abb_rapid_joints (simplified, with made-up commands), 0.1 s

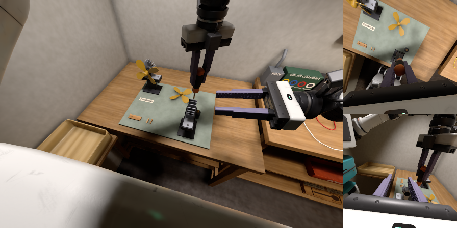R joints 50 60 -53 112 -41 50 -68, 409 -55 294, -1 97 -23, 100 1 0, 56. L joints 121 5 -118 68 -51 81 84, 513 21 281, 0 0 -100, 52 -85 0, 28. Torso joints 395. Base. Head 15 53. Camera 141 19 555, 58 16 -80, 26 -97 0
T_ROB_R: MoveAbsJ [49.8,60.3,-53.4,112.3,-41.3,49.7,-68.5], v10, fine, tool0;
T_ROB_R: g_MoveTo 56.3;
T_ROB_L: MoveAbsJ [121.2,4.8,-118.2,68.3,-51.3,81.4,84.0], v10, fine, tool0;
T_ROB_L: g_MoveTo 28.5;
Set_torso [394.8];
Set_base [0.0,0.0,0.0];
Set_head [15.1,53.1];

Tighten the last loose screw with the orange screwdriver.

T_ROB_R: MoveAbsJ [49.9,60.3,-53.4,112.3,-41.3,49.8,-68.4], v10, fine, tool0;
T_ROB_L: MoveAbsJ [118.9,6.1,-114.5,68.8,-55.3,83.1,58.2], v150, fine, tool0;
T_ROB_L: g_MoveTo 18.9;
Set_base [-0.1,0.0,0.0];
